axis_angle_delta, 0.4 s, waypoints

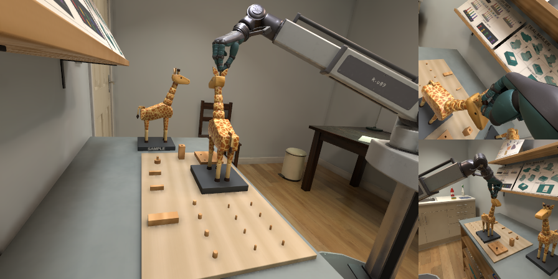R 745 -32 385, 11 6 -99, 75 65 12, 0, tips 15 40 122, 24 61 122, 6 49 121, -8 29 64, -17 31 57. Camera 732 745 354, 4 -96 -28, -99 -7 10

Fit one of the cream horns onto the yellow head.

position: 0.0 0.0 -0.3; thumb: 0.0 0.7 -0.3; index: -0.2 -0.7 -0.2; middle: 0.0 -0.1 -0.1; ring: 0.0 0.0 -0.1; little: 0.1 0.0 0.1
